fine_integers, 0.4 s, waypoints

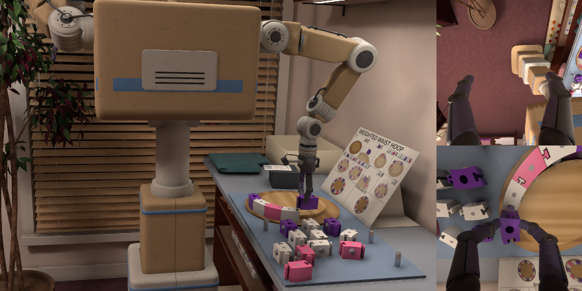R 72 -451 864, 0 0 -100, 99 -10 0, 27, tips 0 -21 145, 0 23 146. L 297 279 1289, 0 0 -100, 0 -100 0, 126, tips 0 75 146, 0 -74 147. Base. Camera -1326 162 1390, 95 -21 -23, -21 -98 4
7198,-45056,86421,23270,21047,-2,2742,0,-2146,14485,0,2256,14591,29732,27937,128850,31414,11,-46,12610,0,7456,14602,0,-7401,14657,0,0,0

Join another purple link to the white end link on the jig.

7164,-45101,86184,23403,20804,53,1283,0,1044,12888,0,-2221,11840,29719,27941,128854,31404,12,-28,12610,0,7456,14602,0,-7401,14657,-2,-3,-2
